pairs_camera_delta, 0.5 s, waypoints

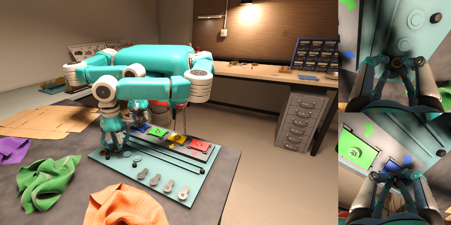R -123 46 738, 3 89 45, -78 -26 57, 15, tips 0 -13 122, 17 0 122, 0 15 122, -14 0 122. L -188 114 625, 2 89 46, 57 37 -74, 33, tips 0 23 123, 24 0 123, 0 -23 123, -23 0 123. Base. Camera 1221, -3 -89 -46

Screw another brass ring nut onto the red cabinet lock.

R: position x=+0 y=+7 z=+4 rotation rx=+0.9 ry=+12.7 rz=+7.1 grip=-15 thumb thumb_x=+0 thumb_y=+19 thumb_z=-12 index index_x=-27 index_y=+0 index_z=-18 middle middle_x=+0 middle_y=-29 middle_z=-20 ring ring_x=+27 ring_y=+0 ring_z=-19 | L: position x=+0 y=+1 z=+0 rotation rx=+0.1 ry=+0.0 rz=+0.0 index index_x=+0 index_y=+0 index_z=+0 middle middle_x=+0 middle_y=+0 middle_z=+0 ring ring_x=-1 ring_y=+0 ring_z=+0
